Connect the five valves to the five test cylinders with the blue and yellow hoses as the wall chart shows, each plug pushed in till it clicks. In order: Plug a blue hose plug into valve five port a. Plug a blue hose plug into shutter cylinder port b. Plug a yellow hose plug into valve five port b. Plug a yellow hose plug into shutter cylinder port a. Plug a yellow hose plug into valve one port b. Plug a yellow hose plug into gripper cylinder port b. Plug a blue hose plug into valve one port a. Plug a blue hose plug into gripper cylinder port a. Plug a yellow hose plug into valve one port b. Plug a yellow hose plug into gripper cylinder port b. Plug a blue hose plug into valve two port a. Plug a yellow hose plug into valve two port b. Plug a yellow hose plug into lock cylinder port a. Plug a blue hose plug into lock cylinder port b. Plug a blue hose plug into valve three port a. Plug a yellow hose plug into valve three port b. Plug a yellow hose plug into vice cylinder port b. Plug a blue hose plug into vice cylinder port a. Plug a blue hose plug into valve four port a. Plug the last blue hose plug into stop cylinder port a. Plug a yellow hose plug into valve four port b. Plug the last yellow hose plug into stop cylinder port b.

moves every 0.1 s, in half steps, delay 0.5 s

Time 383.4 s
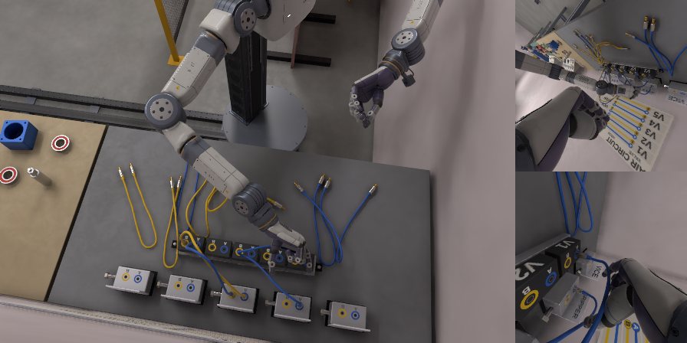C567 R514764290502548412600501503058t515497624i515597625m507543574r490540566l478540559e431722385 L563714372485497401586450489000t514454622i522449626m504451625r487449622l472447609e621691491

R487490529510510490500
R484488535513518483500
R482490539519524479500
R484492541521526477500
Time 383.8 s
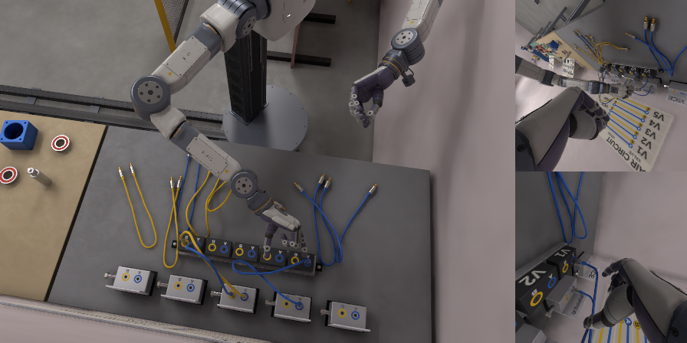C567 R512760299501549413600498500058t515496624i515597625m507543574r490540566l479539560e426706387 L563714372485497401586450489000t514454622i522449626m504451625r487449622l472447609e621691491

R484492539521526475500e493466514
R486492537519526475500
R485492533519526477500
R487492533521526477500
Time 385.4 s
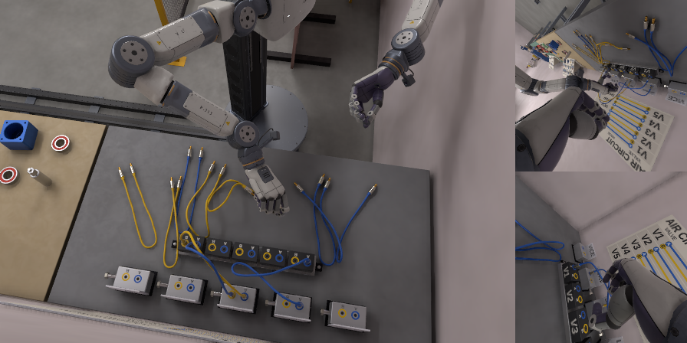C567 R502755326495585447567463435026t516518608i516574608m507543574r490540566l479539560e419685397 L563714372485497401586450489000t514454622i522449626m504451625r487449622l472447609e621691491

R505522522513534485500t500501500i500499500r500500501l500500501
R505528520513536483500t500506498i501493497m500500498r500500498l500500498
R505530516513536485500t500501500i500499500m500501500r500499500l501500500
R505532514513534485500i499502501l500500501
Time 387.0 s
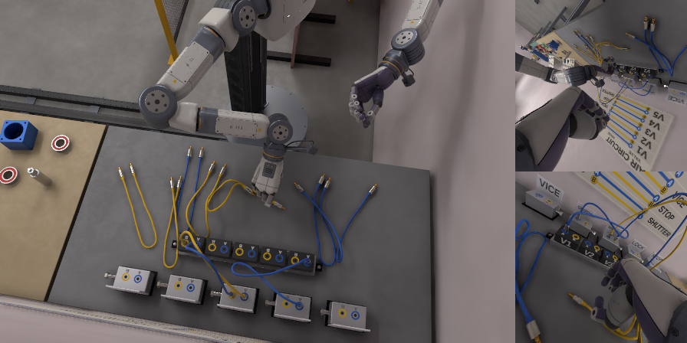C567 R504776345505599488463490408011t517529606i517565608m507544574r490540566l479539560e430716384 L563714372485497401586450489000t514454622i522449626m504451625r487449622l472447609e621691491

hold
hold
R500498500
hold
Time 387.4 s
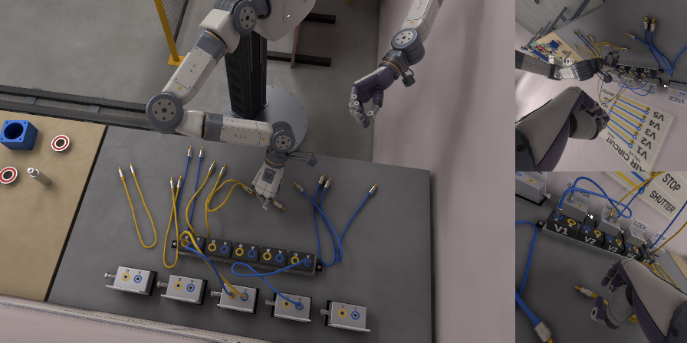C567 R505787346509599491451497413011t517529606i517565608m507544574r490540566l479539560e433723384 L563714372485497401586450489000t514454622i522449626m504451625r487449622l472447609e621691491

R500500500
R504512496t501503499i501497499m500500499r500500499l500500499
R508528490502502502500t500502500i500498500m500499500r499500500l501500500
R509540488t500502499i500497499m500500499r500500499l500500499
R508542490502504502500t500500501i500500501m500500501r500500501l501500500
R504534494
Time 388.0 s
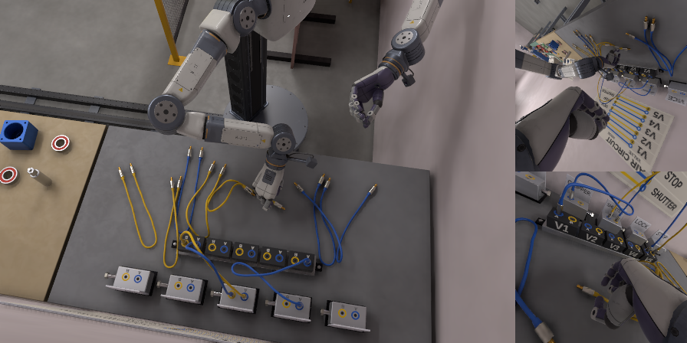C567 R505788346509599491450497413011t517529606i517565608m507544574r490540566l479539560e433724384 L563714372485497401586450489000t514454622i522449626m504451625r487449622l472447609e621691491

R502524498i500501500
hold
R500506500
Rt500498501m499500500
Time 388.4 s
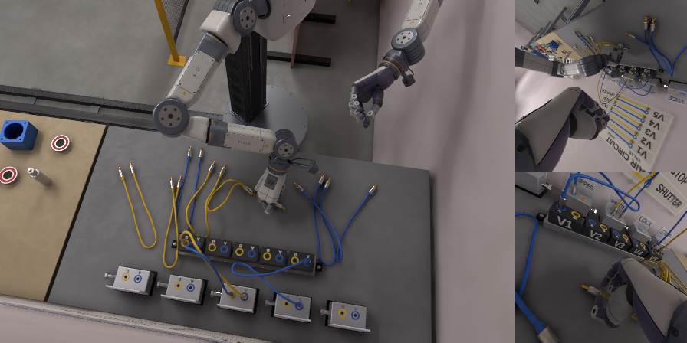C567 R507794344508599492450497414007t517531606i518563607m507544574r490540566l479539559e435728384 L563714372485497401586450489000t514454622i522449626m504451625r487449622l472447609e621691491

Rt500504500i500495500
Rt500504501
Ri500495500
Rt500497501i500495500
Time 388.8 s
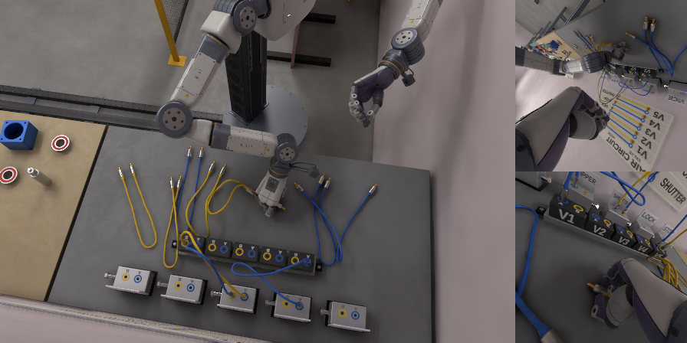C567 R507798343508599492449497414007t517532606i518564608m507544574r490540567l479539559e437731384 L563713372485497401586450489000t514454622i522449626m504451625r487449622l472447609e621691491

Rt501500499i501497498r500500499
Rt501506497i501493496m500500498r500500497l500500498
Rt502513494i503489493m501500497l500500497
R500502500t502514493i503488493m501500497r500500497
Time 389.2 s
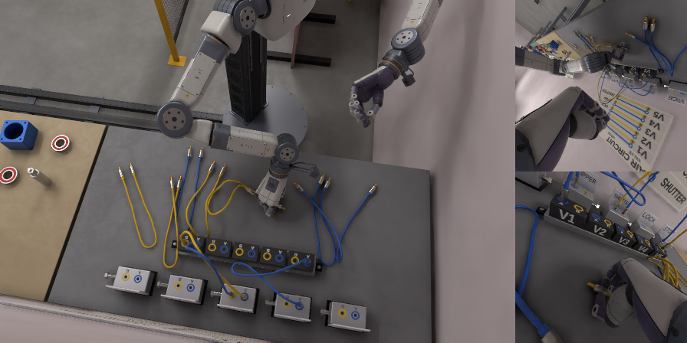C567 R507798343508599492449497414003t517534606i518560608m506544574r490540567l479539559e437731384 L563714372485497401586450489000t514454622i522449626m504451625r487449622l472447609e621691491

R500498500t502514493i502487493m500500497r500500497l501500497
R498492498t501512495i497489494m500500497r500500497
R500482498t502508497i496491496m500500497r500500497l501501498
R500474500t502507498i501492497m500500497r500500497l500500498
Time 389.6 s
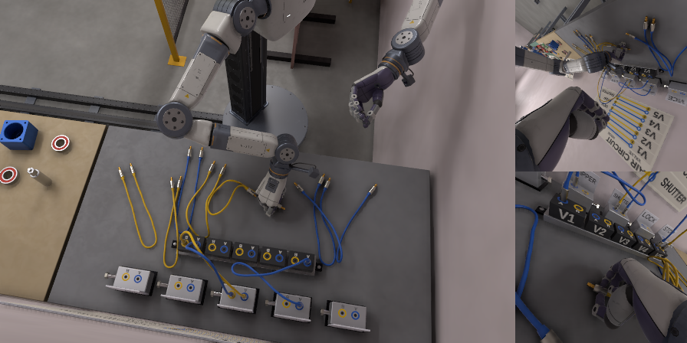C567 R507798343508599492449497414002t518534605i519558607m506544573r490540565l479539558e437731384 L563714372485497401586450489000t514454622i522449626m504451625r487449622l472447609e621691491

R500476502t502505498i501494497m500500497l500500498
Rm500500497r500501497l500500498
Rm500500497
Rm500501498l500501499
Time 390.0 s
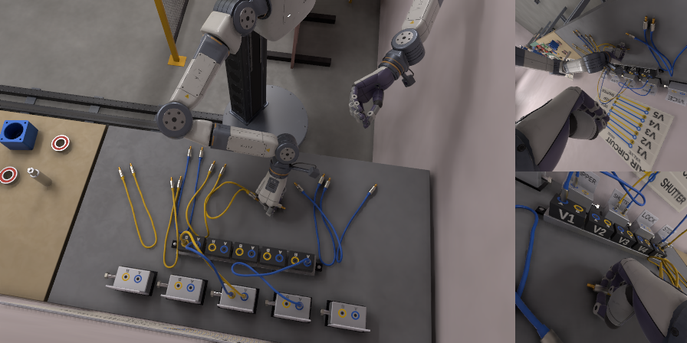C567 R507797343508599492449497414000t517536605i518558607m506544569r490540561l479539555e437731384 L563714372485497401586450489000t514454622i522449626m504451625r487449622l472447609e621691491

hold
R502490498t502509496i502492495r499501499
R506472496i502491495l500501499
R518452489t502510496i502490495r500502499
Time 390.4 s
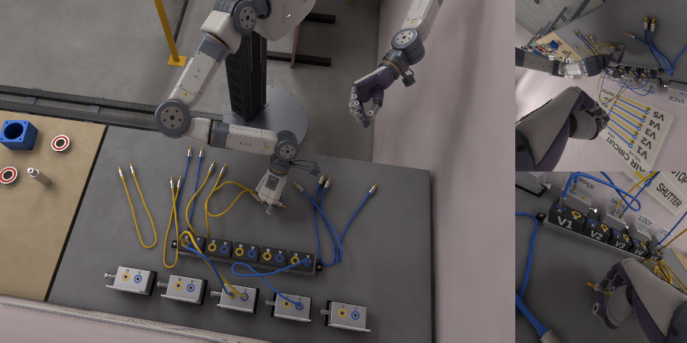C567 R507793343508599492449497414001t518535605i518558608m507544565r491540558l479540552e436729383 L563714372485497401586450489000t514454622i522449626m504451625r487449622l472447609e621691491

R533438480t501510496
R551432468
R568434457
R572444455498494502500
R564458461492484506500t502511495i501489494
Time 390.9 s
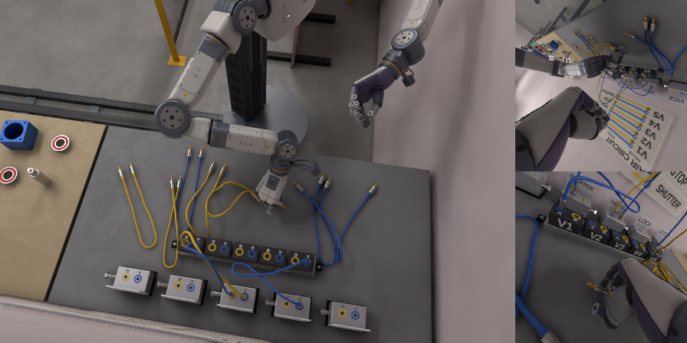C567 R508791343508599492449497414001t518535605i519558607m506545563r490541557l478541551e436729383 L563714372485497401586450489000t514454622i522449626m504451625r487449622l472447609e621691491

R549470470486474511500t502510496i501490495
R539478476485470513500t502511495i502489494
R531484481483468513500t502510496i502490495e512490493
R529486483483466515500
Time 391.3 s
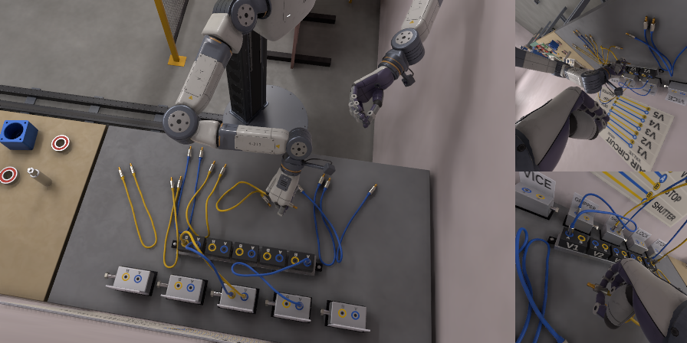C567 R517778337508599492449497414001t517535605i519558608m506545563r490543556l478541551e445733380 L563714372485497401586450489000t514454622i522449626m504451625r487449622l472447609e621691491

R529488485483466515500
R529488485485466513500
R525490485485466513500
R523490485483466513500
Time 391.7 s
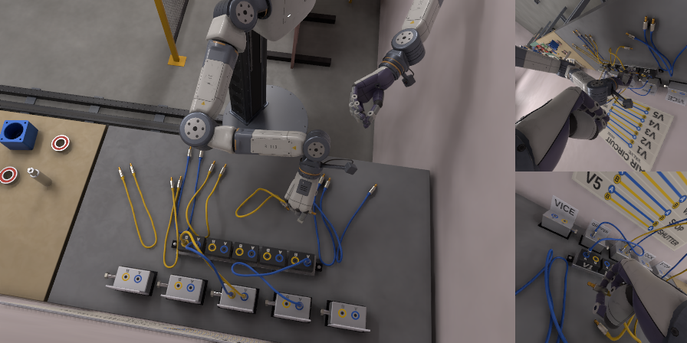C567 R528771330503599486463488408001t518535606i518558608m506545563r490543556l478541551e455735377 L563714372485497401586450489000t514454622i522449626m504451625r487449622l472447609e621691491

R523492485483466515500
R523492485485468513500
R523492485485468513500
R523492485485466513500
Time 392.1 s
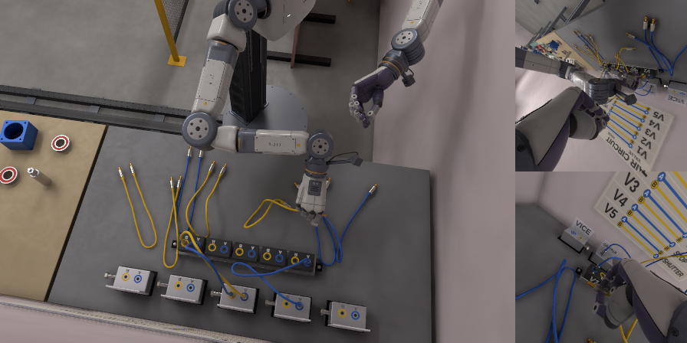C567 R534768326497597475488475404001t518535606i518558608m506545563r490543556l478541551e456734376 L563714372485497401586450489000t514454622i522449626m504451625r487449622l472447609e621691491

R521492485483466513500
R519494485485466513500t501511494i502489494
R519496483485466515500
R517496481485466515500t501510495i502490495
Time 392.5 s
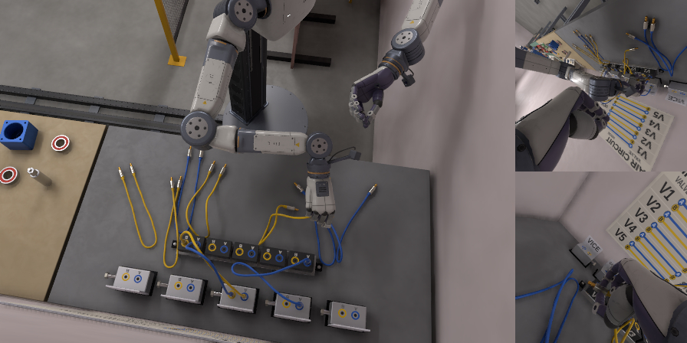C567 R539766322495593463513464408001t518535606i518558608m506545563r490543556l478541551e455733376 L563714372485497401586450489000t514454622i522449626m504451625r487449622l472447609e621691491

R513496479483468513500
R509496478483466513500t501511495i502489494
R505498476485466513500
R497498474485468515500
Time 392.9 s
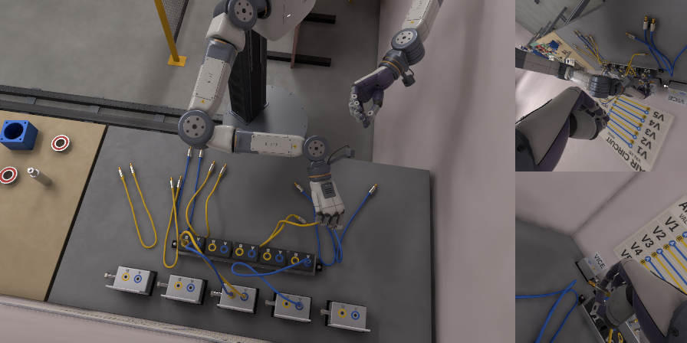C567 R543765319496588452538457418001t518535606i518557608m506545563r490543556l478541551e453731376 L563714372485497401586450489000t514454622i522449626m504451625r487449622l472447609e621691491

R489498478483470517500t501513493i503487492
R481498481479472517500t500510495i502490494m500501499r499501499l500501500
R477500483477474519500
R473500485477474521500i502490495
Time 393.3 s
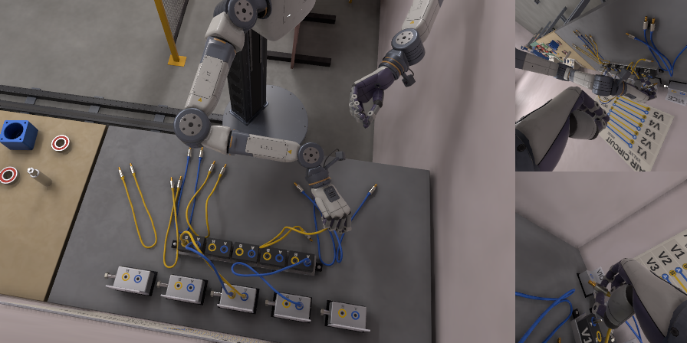C567 R546764314500581442560453435001t518535606i518557608m506545563r490543556l478541551e450729377 L563714372485497401586450489000t514454622i522449626m504451625r487449622l472447609e621691491

R473500487477476521500
R471500487477476519500
R469502489479476519500
R467500489477474521500
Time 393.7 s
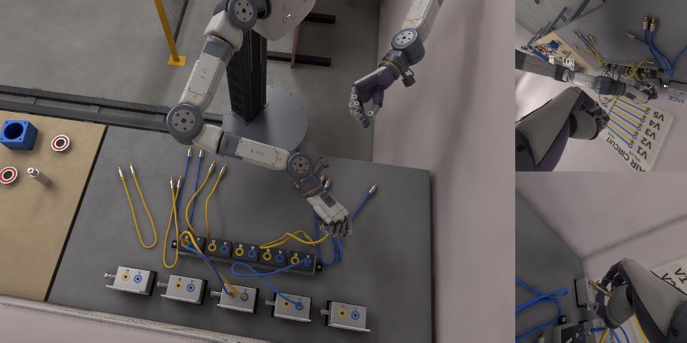C567 R545763309505573432578455456001t518535605i518557608m506545563r490543556l478542551e445726378 L563714372485497401586450489000t514454622i522449626m504451625r487449622l472447609e621691491

R465500490477474521500t501509496i502492495
R465500490477476521500t501511495i502489494
R463502488479478519500t502512494i503488493
R463502488479476519500t502513493i503487492
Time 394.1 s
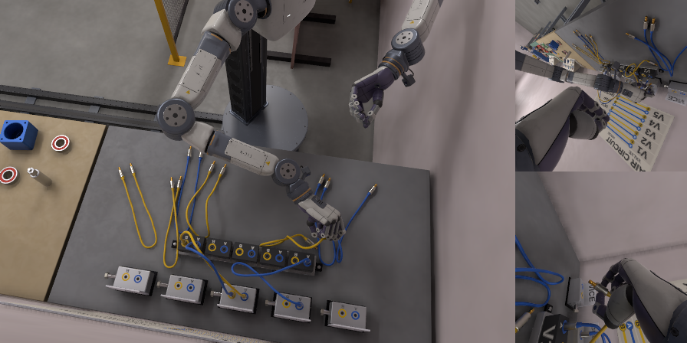C567 R540763306508562422590461478000t518538605i519555607m506546562r490544555l478542551e440722380 L563714372485497401586450489000t514454622i522449626m504451625r487449622l472447609e621691491

R463502490481478517500t501510495i502490494
R470504491487486513500t501509496i502491495
R476504493492492506500e490500506
R482502493494494504500e488500509
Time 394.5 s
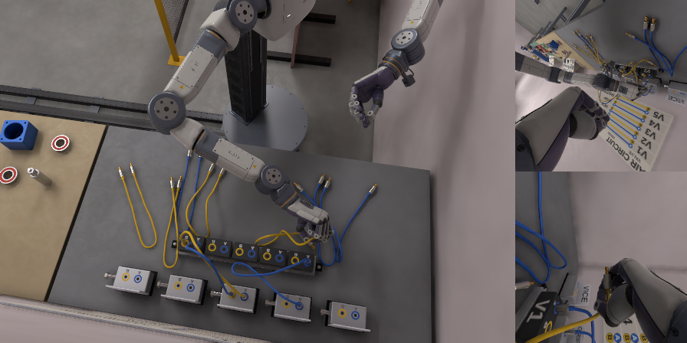C567 R533762304514550415596473500000t518541604i519552606m507546562r490544555l478542551e434718382 L563714372485497401586450489000t514454622i522449626m504451625r487449622l472447609e621691491

R480502495494496504500t501510495e488502509
R478504493496496504500i502490494
R478502493496496504500
R476516493496496504500
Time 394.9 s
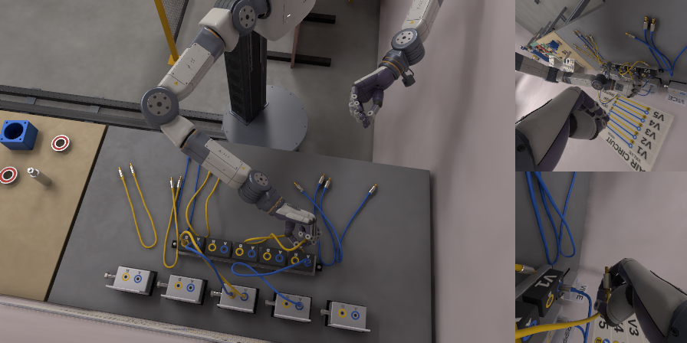C567 R526762301521541411598486516000t518541605i519552607m507546562r490544555l478542551e430717385 L563714372485497401586450489000t514454622i522449626m504451625r487449622l472447609e621691491

R468540493
R475552487
R497546476
R515530471
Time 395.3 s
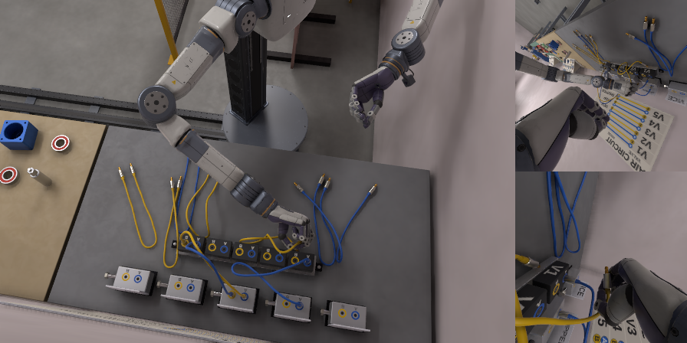C567 R522763300522539410597490520000t518541606i519552608m507546562r490544555l478542551e428717386 L563714372485497401586450489000t514454622i522449626m504451625r487449622l472447609e621691491

R521512473
R515502481
R508498492
hold
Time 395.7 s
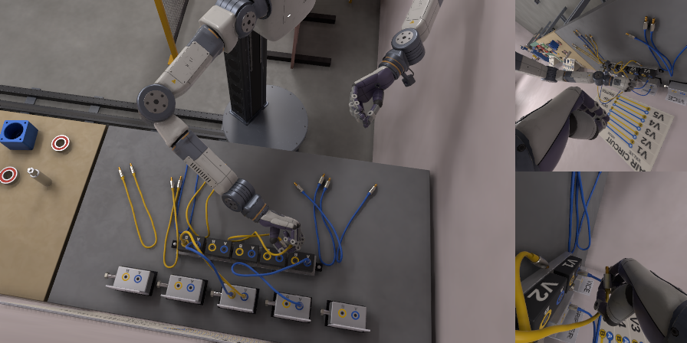C567 R516769298523537410597492522000t518541606i520552608m507546562r490544555l478542551e428717386 L563714372485497401586450489000t514454622i522449626m504451625r487449622l472447609e621691491

Rt501511493i502489492
R500500500500498500500t502513492i503487491
Rt502516490i503485489
Rt502514491i503486490
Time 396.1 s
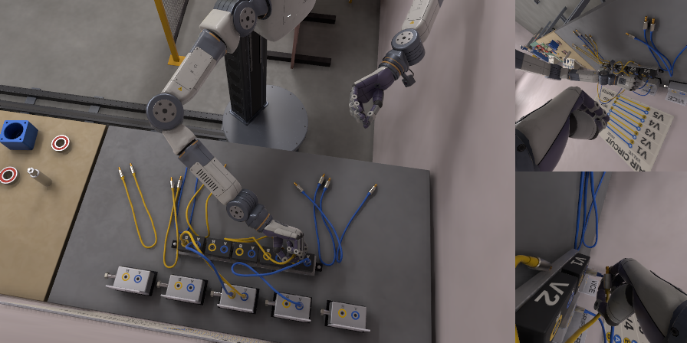C567 R520773293523537410597492522000t518541606i520552608m506546562r490544555l478542551e432723384 L563714372485497401586450489000t514454622i522449626m504451625r487449622l472447609e621691491

R500500502t501510494i502490493
hold
hold
hold
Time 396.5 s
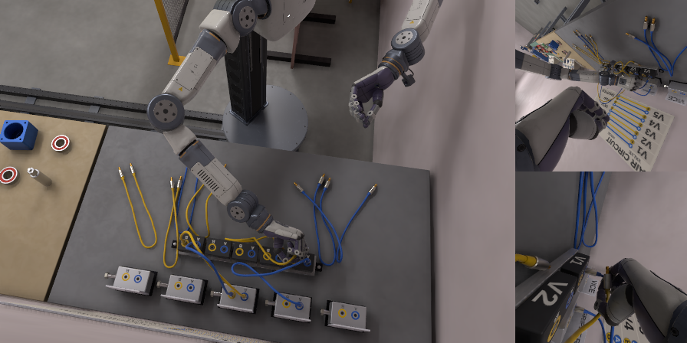C567 R520773293523537410597492522000t518541606i519552608m507546562r490544555l478542551e433722384 L563714372485497401586450489000t514454622i522449626m504451625r487449622l472447609e621691491

R504496496500488498500t501511494i501489493
R506494494500478498500i502489492
R504494494500480500500t502512493i502488492
R500502500t502513492i502487491
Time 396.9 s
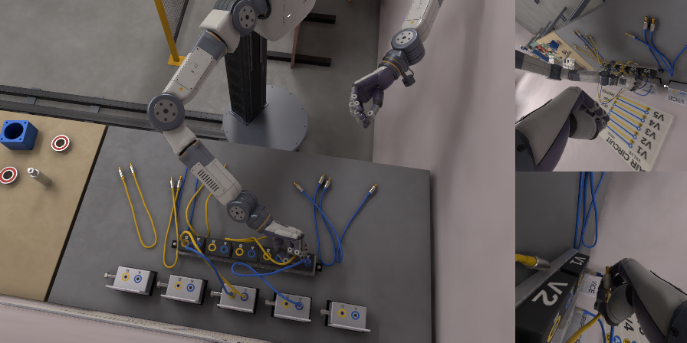C567 R520773293524537410597492522000t518541606i520552608m507546562r490544555l478542551e433722383 L563714372485497401586450489000t514454622i522449626m504451625r487449622l472447609e621691491

hold
Rt502512493i503488492
Rt502514491i503486490
Rt502515490i503485489
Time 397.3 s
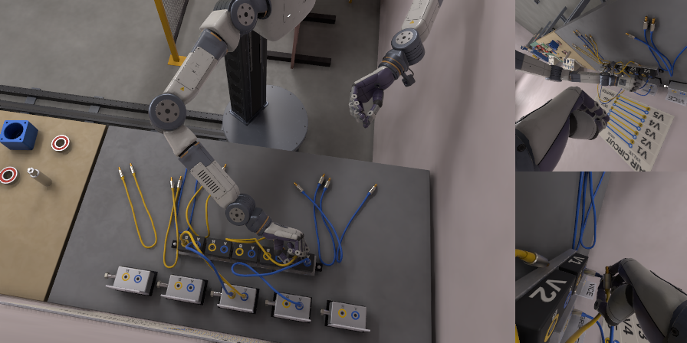C567 R521772292531537412595491529000t518541606i520552608m507546562r490544555l478542551e434720382 L563714372485497401586450489000t514454622i522449626m504451625r487449622l472447609e621691491

R502500500500494500500
R502500498500482500500
R502500498500476500500t502516490i503485489e520492489
R500502500500482502500
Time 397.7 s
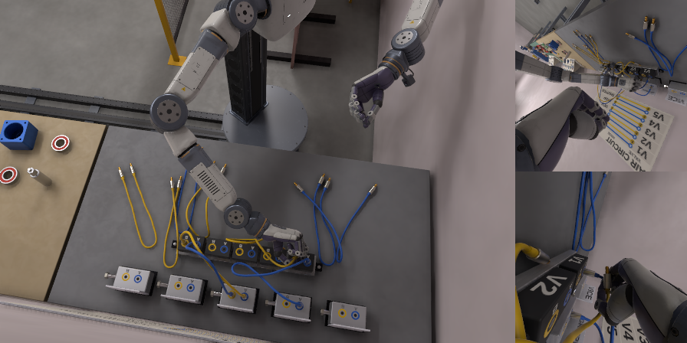C567 R521772292534537414594491533000t518542606i519551608m507546562r490544555l478542551e435720382 L563714372485497401586450489000t514454622i522449626m504451625r487449622l472447609e621691491

R502500500t503516489i504484488
Rt503517489
Rt503517488i504483487
R498496506
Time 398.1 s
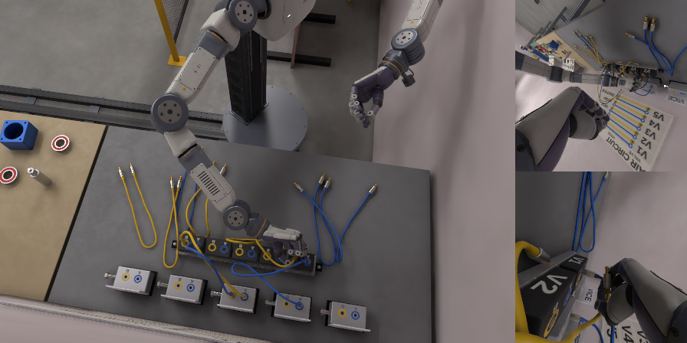C567 R521772292539537415592491538000t518542606i520551608m507546562r490544555l478542551e436720381 L563714372485497401586450489000t514454622i522449626m504451625r487449622l472447609e621691491

R493488522
R484480543
R477476567
R474476581500502500500t503517489
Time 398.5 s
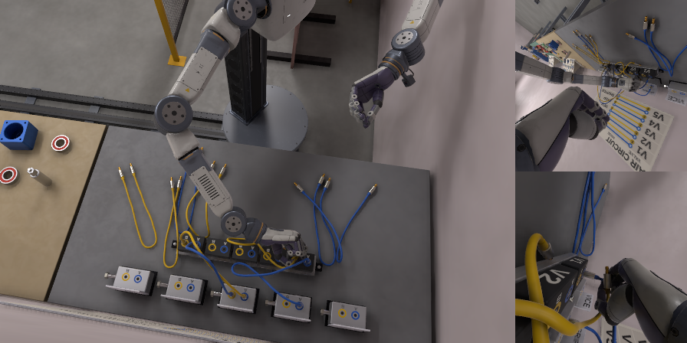C567 R522772292545537419589492545000t517542606i519551608m507546562r490544555l478542551e438719380 L563714372485497401586450489000t514454622i522449626m504451625r487449622l472447609e621691491

R474482591504504500500t503516490i504485489
R478488585506510500500t503517489i504484488
R487494559508516500500t503516489
R494496534508520502500t503517488
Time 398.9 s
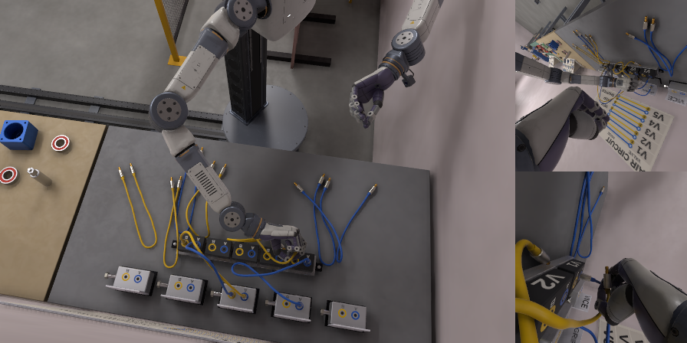C567 R520770297545537419589492545000t517542606i519551608m507546562r490544555l478542551e434716382 L563714372485497401586450489000t514454622i522449626m504451625r487449622l472447609e621691491

R497500522510520502500t504519486i505482485e483498515
R497500520510520502500t503516489i504484488e485506513
R499500520508518502500t502513492i503487491e490502510
R499498518508516502500t502514491i503486490
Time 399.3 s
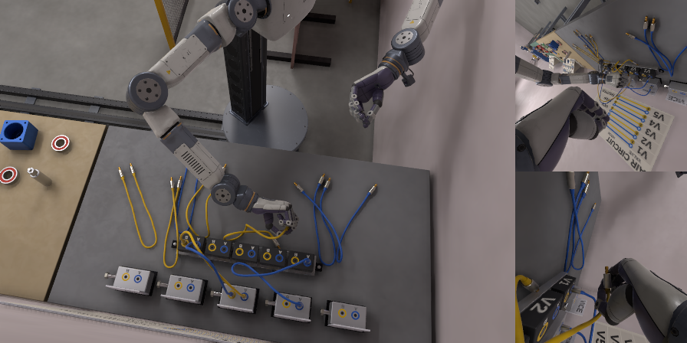C567 R515767314541539418591491541000t517542606i519551608m507546562r490544555l478542551e423705390 L563714372485497401586450489000t514454622i522449626m504451625r487449622l472447609e621691491

R499502516508516502500t503515490i504485489
R499500516510520502500t503516489i504484488
R497500518512526501500e508474496
R497500522514530501500t503518488i504483487e512472491
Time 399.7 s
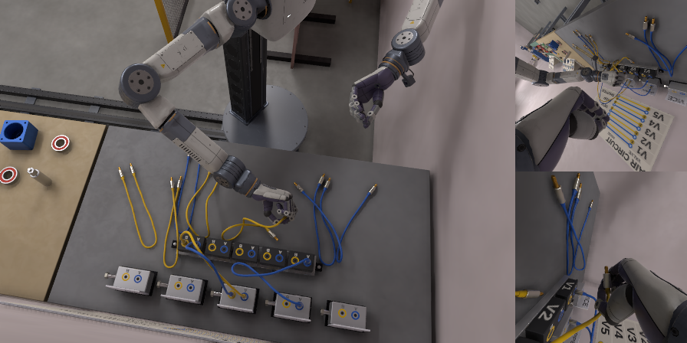C567 R513766319529545415596489527000t517542606i519551608m507546562r490544555l478542551e419704393 L563714372485497401586450489000t514454622i522449626m504451625r487449622l472447609e621691491

R497502524516534503500i504483486e510482492
R497502524516536503500t502514491i503486490
R497502524518536503500t502513492i503487491
R497502524518536503500t502510494i502490493
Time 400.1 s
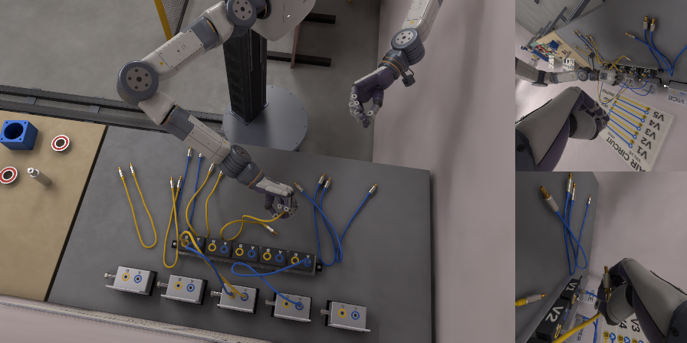C567 R513766323518550415598489515000t517542606i519551608m507546562r490544555l478542551e418702394 L563714372485497401586450489000t514454622i522449626m504451625r487449622l472447609e621691491

R497504524518538503500t502511493i503489492
R495504522518534503500t502510494i502490493
R493504522522516503500t502511493i503489492
R493504520528496503500t502510494i503490493
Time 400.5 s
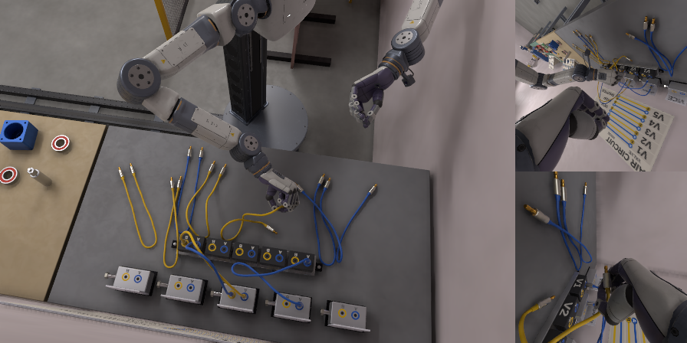C567 R512767328498559419599490491000t517542606i519551608m507546562r490544555l478542551e421698392 L563714372485497401586450489000t514454622i522449626m504451625r487449622l472447609e621691491

R491502520532484503500
R489502521534480500500t502511493i503489492
R489504519534478500500t502513492i503487491
R491504518534478500500t503515490i504485489
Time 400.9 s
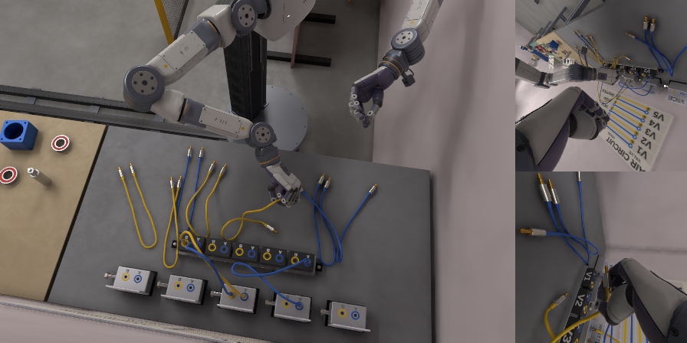C567 R510768333478568431594495465000t517542606i519551608m507546562r490544555l478542551e423702389 L563714372485497401586450489000t514454622i522449626m504451625r487449622l472447609e621691491

R504498494490506500500t503516489i504484488
hold
R510496492482512497500
hold
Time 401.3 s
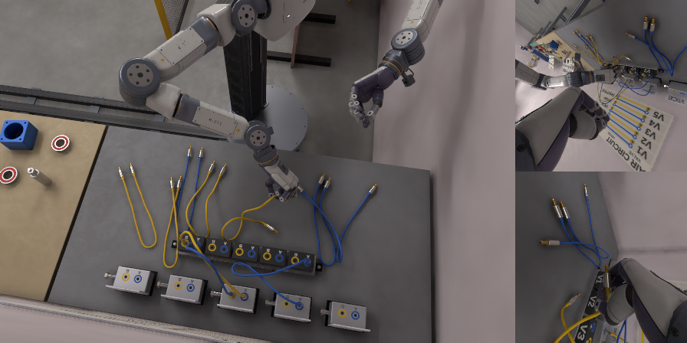C567 R508769338481581445596504472000t517542606i519551608m507546562r490544555l478542551e421697392 L563714372485497401586450489000t514454622i522449626m504451625r487449622l472447609e621691491

hold
Rt503517488i504483487
hold
Rt504519486i505481485
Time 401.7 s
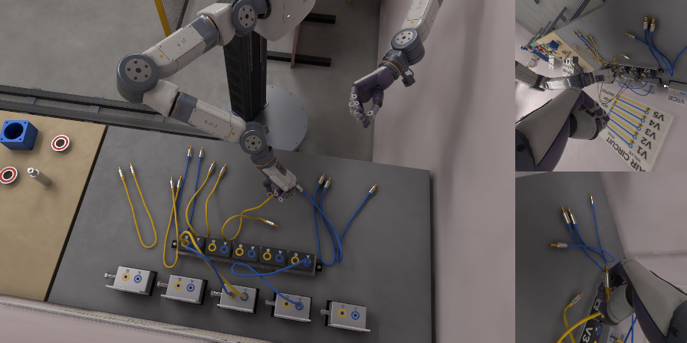C567 R508770339482583447597505475000t517542606i519551608m507546562r490544555l478542551e421696392 L563714372485497401586450489000t514454622i522449626m504451625r487449622l472447609e621691491

Rt504521484i505480483
hold
hold
hold
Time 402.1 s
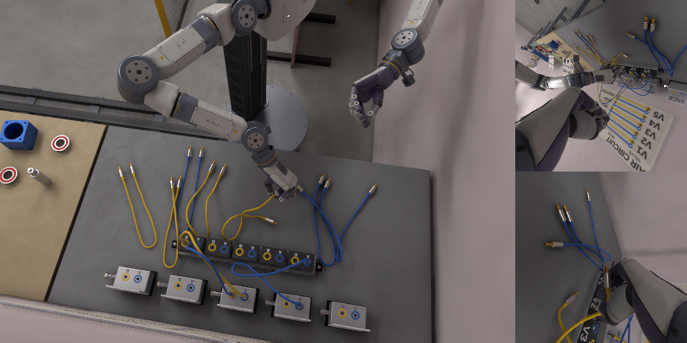C567 R508769339481582446596504473000t517542606i519551608m507546562r490544555l478542551e421696392 L563714372485497401586450489000t514454622i522449626m504451625r487449622l472447609e621691491

hold
hold
hold
hold
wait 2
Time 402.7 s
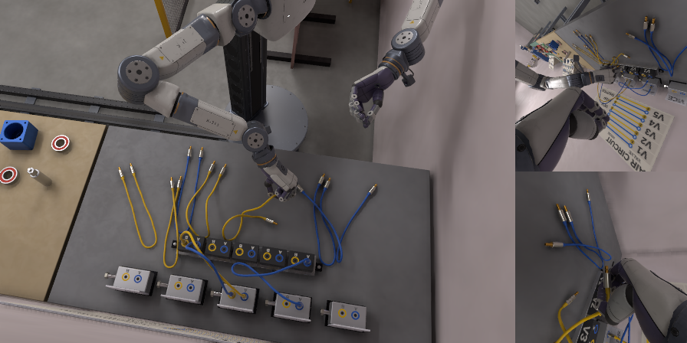C567 R508769339481582446596504473000t517542606i519551608m507546562r490544555l478542551e421696392 L563714372485497401586450489000t514454622i522449626m504451625r487449622l472447609e621691491

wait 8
R493504514512492499500
R485510531524484501500
R484512535530480501500
R485514533532478501500
R485514529534478500500
R487516525534478500500
R489516523534478498500
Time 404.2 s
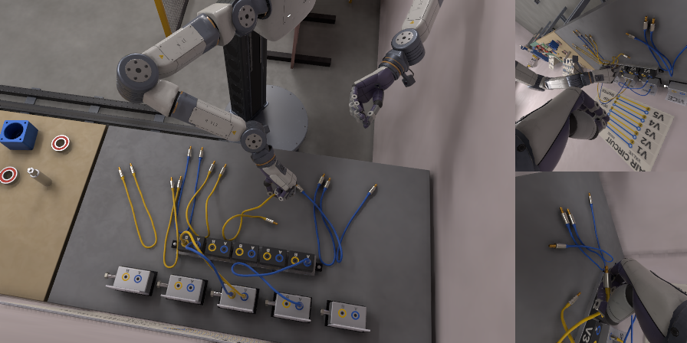C567 R507770340483585450597506477000t517542606i519551608m507546562r490544555l478542551e420695393 L563714372485497401586450489000t514454622i522449626m504451625r487449622l472447609e621691491

R491520522534478498500t504520486i505481485
R491520522534476500500t503516490i504485489
R493522520534476500500t502511493i503488492
R493524518536476500500t502510494i502490493
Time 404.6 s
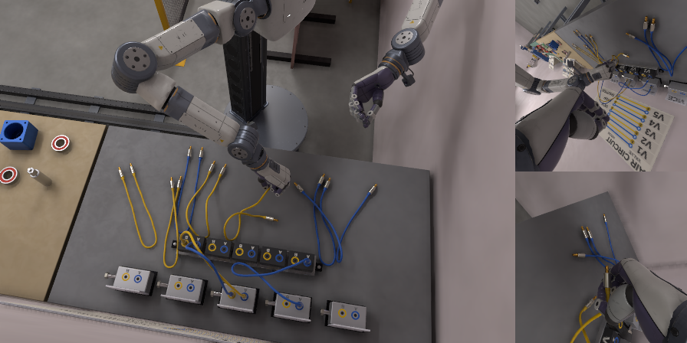C567 R504773348489594468599510493000t517542606i519551608m507546562r490544555l478542551e420688394 L563714372485497401586450489000t514454622i522449626m504451625r487449622l472447609e621691491

R493526518536478500500t502511493i503489492
R493528516534478500500t502510494i502490493
R493530516534478500500
R493536516534476500500
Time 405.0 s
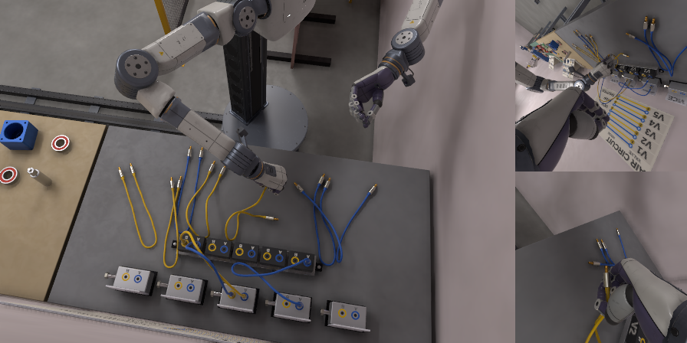C567 R502778353492599489599509512000t517542606i519551608m507546562r490544555l478542551e421692393 L563714372485497401586450489000t514454622i522449626m504451625r487449622l472447609e621691491

R495542514532478501500
R495548512524484503500t502511493i502489492
R497548512516490501500t502513491i503487490
R496540508506494502500t502515490i503485489
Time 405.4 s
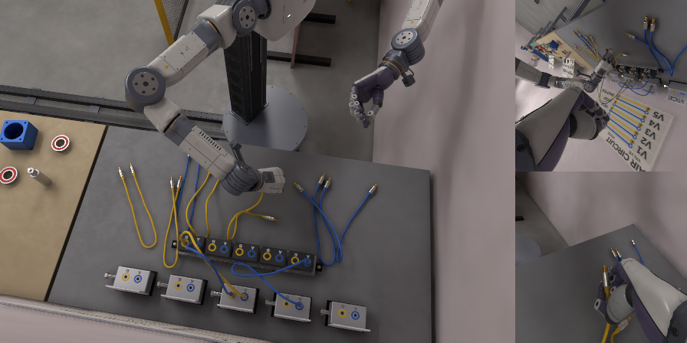C567 R501783358492599513596504529000t517542606i519551608m507546562r490544555l478542551e423702389 L563714372485497401586450489000t514454622i522449626m504451625r487449622l472447609e621691491

R498530504t503517488i504483487
R498516502t504519486i505481485
Rt504521484i505480483
R500500500
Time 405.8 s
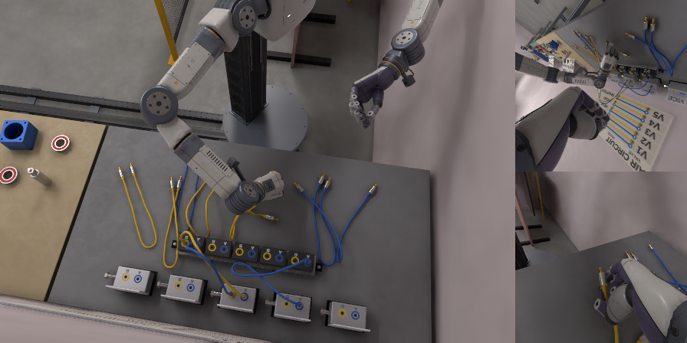C567 R500792361489594531591497542000t517542606i519551608m507546562r490544555l478542551e429716385 L563714372485497401586450489000t514454622i522449626m504451625r487449622l472447609e621691491

hold
hold
hold
R500504500t504519486i505482485m500499501r500499501l500499501
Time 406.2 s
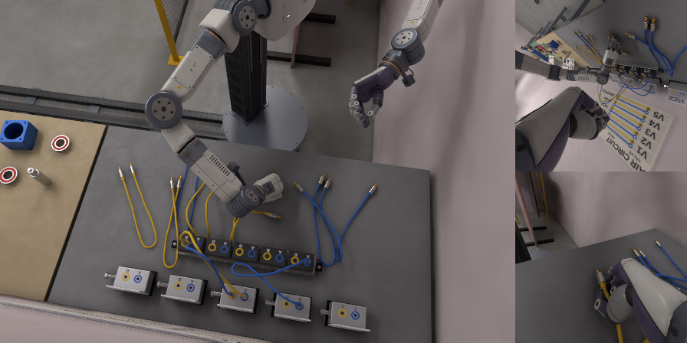C567 R499797362488594532590497543000t517542606i519551608m507546562r490544555l478542551e432721384 L563714372485497401586450489000t514454622i522449626m504451625r487449622l472447609e621691491

R500506500t501506498i501496496m500499504r500500503
R500506500t497484506i497518504m500499508r501497506l501498504
R500500498t497471507i496528505r500498508l501498505
R502486494t497471506i497527504
R501476488t497475502i498521501m500499505r500499505
R505460484t496482499i499509500r500500502l500500502
